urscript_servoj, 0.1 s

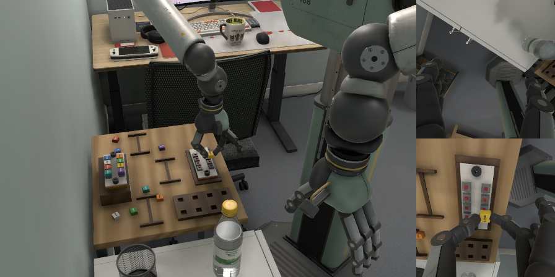R joints 79 37 -121 125 -63 -29 11, 317 -170 881, 0 -1 -100, -95 31 0, 13, tips 0 -17 145, 23 82 143, 0 14 147, -23 82 143. L joints -50 133 38 114 -61 15 -120, 484 310 1094, 0 0 -100, 0 -100 0, 126, tips 0 76 145, 23 -74 147, 0 -74 147, -23 -74 147. Torso joints 871. Camera 935 525 1629, -53 -60 -60, -76 65 1
servoj([1.3730, 0.6507, -2.1122, 2.1788, -1.0923, -0.4993, 0.1992]) # right
rq_move(229) # right
set_thumb([0.000, -0.017, 0.145]) # right
set_index([0.023, 0.082, 0.143]) # right
set_middle([0.000, 0.014, 0.147]) # right
set_ring([-0.023, 0.082, 0.143]) # right
servoj([-0.8812, 2.3272, 0.6684, 1.9941, -1.0607, 0.2691, -2.1022]) # left
rq_move(0) # left
set_thumb([0.000, 0.076, 0.145]) # left
set_index([0.023, -0.074, 0.147]) # left
set_middle([0.000, -0.074, 0.147]) # left
set_ring([-0.023, -0.074, 0.147]) # left
set_torso([0.871])

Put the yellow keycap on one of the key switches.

servoj([1.3720, 0.6520, -2.1118, 2.1767, -1.0910, -0.4965, 0.1989]) # right
rq_move(255) # right
set_thumb([0.000, -0.012, 0.143]) # right
set_middle([0.000, 0.006, 0.143]) # right
servoj([-0.8815, 2.3267, 0.6681, 1.9934, -1.0602, 0.2693, -2.1032]) # left
